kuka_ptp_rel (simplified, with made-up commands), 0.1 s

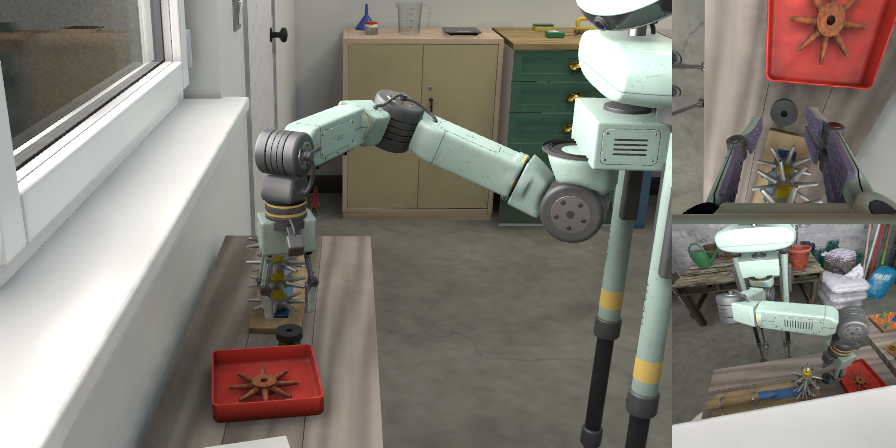R joints 18 111 -89 88 -69 92 -38, 706 256 80, 0 0 -100, 95 32 0, 54. Torso joints 514. Base. Camera 521 1411 644, 9 -93 -35, -100 -9 0

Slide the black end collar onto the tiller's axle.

PTP_REL {A1 0.16, A2 -0.25, A3 -0.20, A4 0.41, A5 -0.25, A6 -0.34, A7 0.15}
